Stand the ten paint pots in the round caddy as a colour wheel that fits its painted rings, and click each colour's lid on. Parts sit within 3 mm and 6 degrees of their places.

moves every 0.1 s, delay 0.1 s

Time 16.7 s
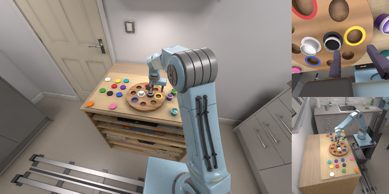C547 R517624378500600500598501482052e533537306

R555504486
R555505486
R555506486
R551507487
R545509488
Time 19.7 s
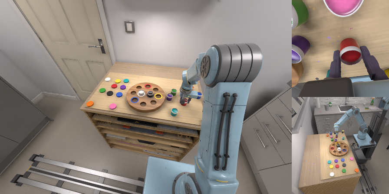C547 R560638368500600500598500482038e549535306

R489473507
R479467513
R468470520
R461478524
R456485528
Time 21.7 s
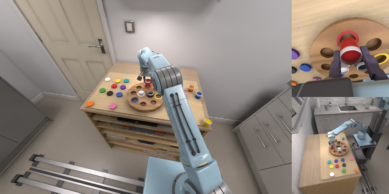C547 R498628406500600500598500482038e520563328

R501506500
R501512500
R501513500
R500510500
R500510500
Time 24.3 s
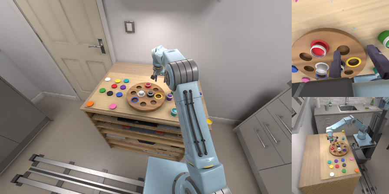C547 R525625405500600500598500482052e535554325

R555502496
R555503497
R556504497
R556505496
R555505496
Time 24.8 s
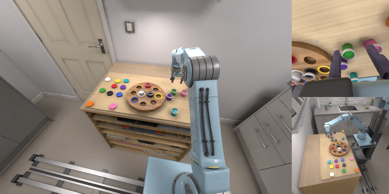C547 R555626403500600500598500482052e550551325

R552507497
R545508498
R534507498
R521506498
R511505499
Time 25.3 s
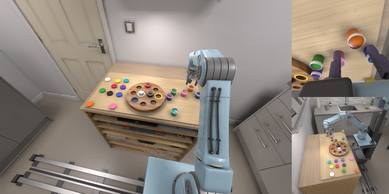C547 R579630402500600500598500482052e561553326

hold
hold
hold
R499505501
R498512501
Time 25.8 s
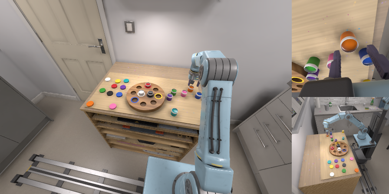C547 R581632402500600500598500482052e561554327

R498518501
R499519500
R500514500
R500507500
R500503500
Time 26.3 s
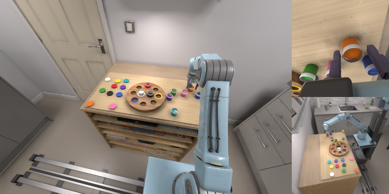C547 R580639402500600500598500482052e561556329

R500501500
hold
R500499500500500500460
R500500500500500500460
R500500500500500500460
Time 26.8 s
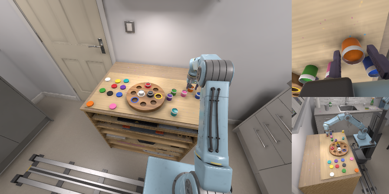C547 R580640402500600500598500482052e562557329

hold
hold
hold
R500500500500500500460
R500500500500500500461
hold
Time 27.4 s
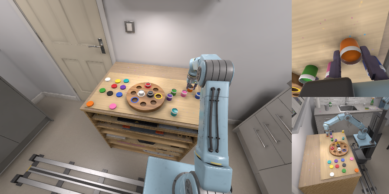C547 R580639402500600500598500482038e561557329

hold
R500499500
R499491500
R496481500
R485471498
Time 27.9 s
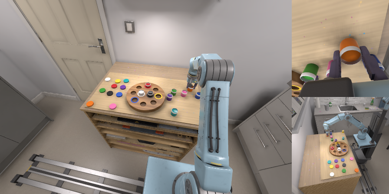C547 R580636402500600500598500482038e561555328

R471466498
R458471497
R450480497
R446489496
R443493496e470494493
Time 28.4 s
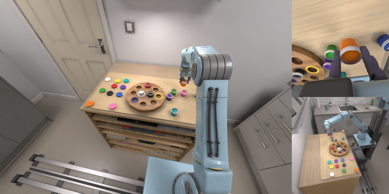C547 R557623400501600500598500482038e549548322

R443498496e470497494
R443501496e472499495
R444503496
R446505496
R450508497
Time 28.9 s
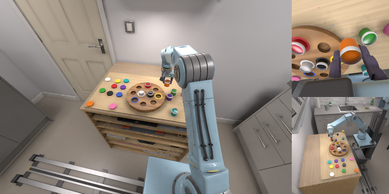C547 R526623397501600500598499482038e534548320

R459509497
R471509498
R484508499
R494504500500500501500
R498501499
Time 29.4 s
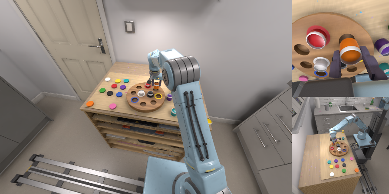C547 R513627396500600500598500482038e528550320

hold
hold
R501506501
R501512502
R500513502
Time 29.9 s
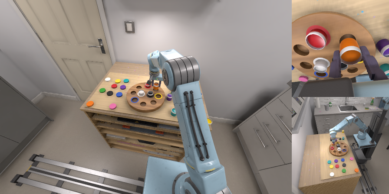C547 R513630397500600500598500482038e528551321

R500511500
R500510500
R500509500
R500507500
R501505500
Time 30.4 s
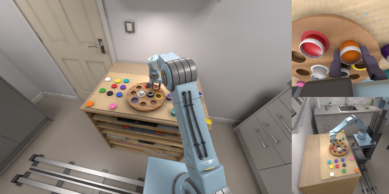C547 R513635397500600500598500482038e527553323

R501503500
R500501500
hold
hold
R500500500500500500513
hold
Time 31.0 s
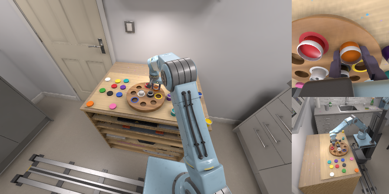C547 R513636397500600500598500482046e527553323

hold
hold
R500495500
R499486500
R501480498
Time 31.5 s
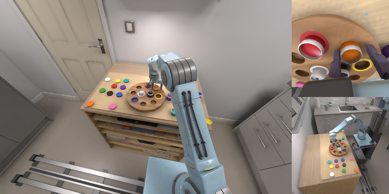C547 R513633397500600500598500482051e527552322

R506478493
R516481484500499500500
R528485473500498500500
R536490465500497500500
R539494462500497500500
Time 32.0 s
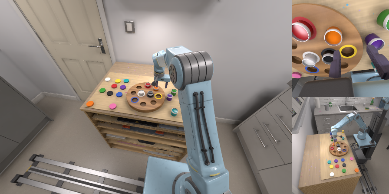C547 R526624384500600500599500485051e534541311

R540497460500497500500
R540498460500497500500
R540499460499497500500
R541500460499497499500
R540501461500497499500
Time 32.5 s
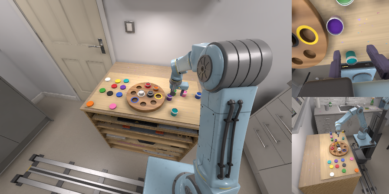C547 R546623365500600500600500490051e545529295

R540502460500497500500
R540503460
R540503461499498500500
R541504461499497500500
R540506461500497500500
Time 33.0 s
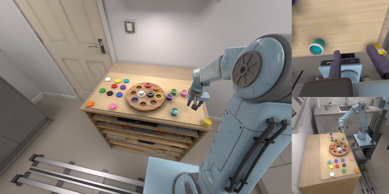C547 R570625341499600500600501496051e553523281

R537509463500497499500
R533510467500498499500
R524510477500498500500
R515510486
R507507493
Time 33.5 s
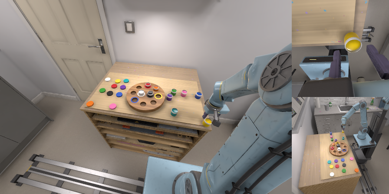C547 R583631328500600500600500499051e558522276

hold
R500501499
hold
R500500501
R500502501
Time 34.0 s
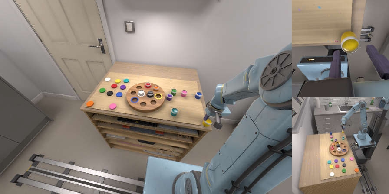C547 R584631328500600500600500499051e558522276

R500508501
R500514500
R500518500
R500517500
R500511500
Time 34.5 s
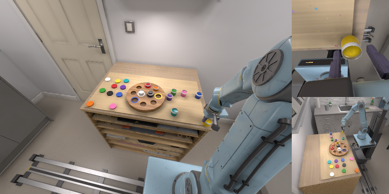C547 R584639328500600500600500499051e560524282

R500505500
hold
hold
R500499500500500500460
R500500500500500500460
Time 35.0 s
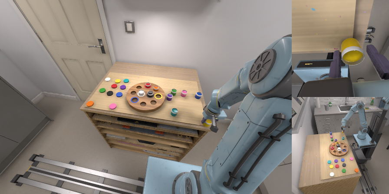C547 R584640328500600500600500499048e560524283

R500500500500500499460
R500500500500500500461
hold
hold
R500499500
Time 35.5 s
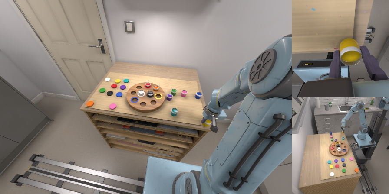C547 R584639328500600500600500499038e560524283

R498493501500499500500
R494485504500498500500
R482481513500496500500
R470482522499494500500
R461484529499493500500
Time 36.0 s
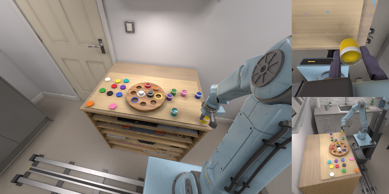C547 R576632333500600500600500505038e556523280

R457487532500492500500
R456489533500491500500
R455490534500492500500
R455492533501492500500e483506517
R454493533501492500500
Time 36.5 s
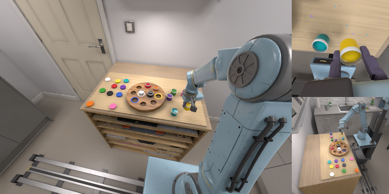C547 R552626351500600500598500520038e549525286

R455495533500492500500
R456496534500492501500
R455498534500492501500
R455499533500491500500
R460502530501492500500
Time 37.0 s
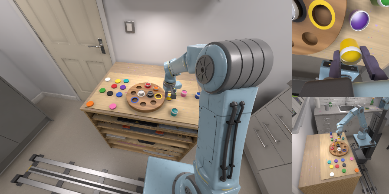C547 R525625370500600500593500537038e540532299

R466505525501494500500
R478507516500496500500
R488508509500498500500
R496505503
hold
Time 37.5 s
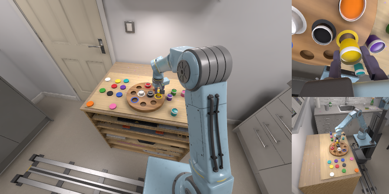C547 R517628376500600500591500541038e535537307

hold
hold
R501506500500499500500
R501512500
R500513501
R500510500
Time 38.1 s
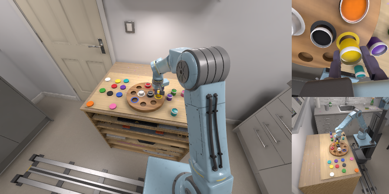C547 R517631376500600500591500542038e534538308

R500509500
R500509500
R500508500
R500505500
R500503500
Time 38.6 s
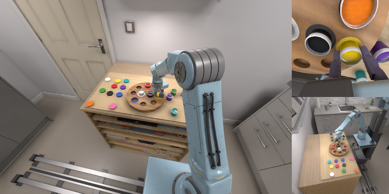C547 R517636377500600500591500542038e534540310

hold
hold
R500500500500500500513
hold
hold
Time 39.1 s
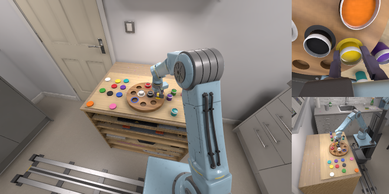C547 R517636377500600500591500542046e534540310

hold
R500499500
R500492500
R500483500
R502477500500501500500
